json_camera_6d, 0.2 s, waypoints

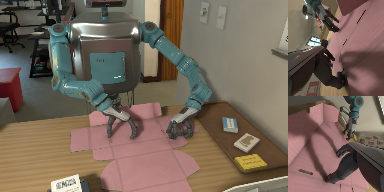R -95 160 926, -1 94 33, 100 2 -4, 79, tips 12 0 124, 18 97 124, 4 92 125. L 149 181 916, 3 100 0, 88 -3 48, 29, tips 16 -17 107, 16 -77 108, 6 -43 75. Base. Camera 593, 1 -88 -47
{"right": {"position": [-0.095, 0.160, 0.926], "rotation": [0.041, -0.331, 0.943, 0.999, 0.021, -0.036], "gripper": 0.079, "thumb": [0.012, 0.000, 0.124], "index": [0.018, 0.097, 0.124], "middle": [0.004, 0.092, 0.125]}, "left": {"position": [0.149, 0.181, 0.916], "rotation": [-0.479, 0.012, 0.878, 0.877, -0.029, 0.479], "gripper": 0.029, "thumb": [0.016, -0.017, 0.107], "index": [0.016, -0.077, 0.108], "middle": [0.006, -0.043, 0.075]}, "base": [0.000, 0.000, 0.000]}

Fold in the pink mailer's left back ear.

{"right": {"position": [-0.100, 0.178, 0.937], "rotation": [0.035, -0.348, 0.937, 0.998, 0.053, -0.017], "gripper": 0.076, "thumb": [0.015, 0.001, 0.125], "index": [0.021, 0.094, 0.125], "middle": [0.004, 0.091, 0.125]}, "left": {"position": [0.143, 0.179, 0.913], "rotation": [-0.482, 0.009, 0.876, 0.876, 0.038, 0.481], "gripper": 0.028, "thumb": [0.017, -0.017, 0.107], "index": [0.015, -0.077, 0.107], "middle": [0.006, -0.043, 0.075]}, "base": [0.000, 0.000, 0.000]}
